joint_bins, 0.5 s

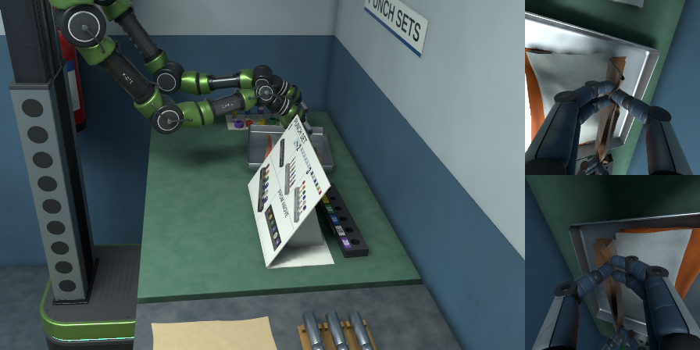R joints -20 29 70 -32 -44 -143, 755 -40 909, 37 -3 -93, -93 8 -37, 0, tips 0 -7 142, 12 6 144, -12 6 144. L joints -10 27 73 -16 -40 -162, 771 136 907, 37 2 -93, 93 3 37, 0, tips 0 7 142, 12 -7 144, -12 -7 144. Torso joints 644. Base. Camera 415 -1690 1798, 11 85 -52, 99 -10 4

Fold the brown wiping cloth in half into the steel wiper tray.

123 111 140 116 133 141 0 128 128 128 128 128 128 128 128 128 127 110 142 123 137 133 0 128 128 128 128 128 128 128 128 128 128 128 128 128
